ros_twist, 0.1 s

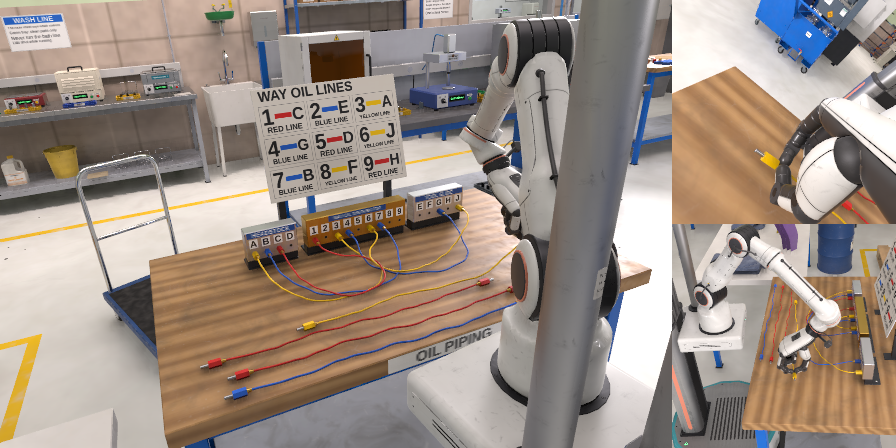R 410 -342 45, -1 -4 -100, -100 -3 1, 0, tips 25 55 155, 26 75 156, 10 64 90, -14 60 81, -31 59 73. Base. Camera -306 532 590, 82 -41 -41, -47 -88 -6

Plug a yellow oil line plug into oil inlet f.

twist: {linear: {x: 0.085, y: 0.052, z: 0.036}, angular: {x: 0.03, y: 0.02, z: 0.65}}
gripper: {position: 0.000}
thumb: {thumb_x: 0.000, thumb_y: 0.010, thumb_z: -0.010}
index: {index_x: 0.000, index_y: -0.010, index_z: -0.010}
middle: {middle_x: 0.000, middle_y: 0.000, middle_z: 0.000}
ring: {ring_x: -0.004, ring_y: 0.014, ring_z: -0.012}
little: {little_x: 0.000, little_y: 0.000, little_z: 0.000}
cmd_vel: {linear: {x: 0.000, y: 0.000}, angular: {z: 0.00}}
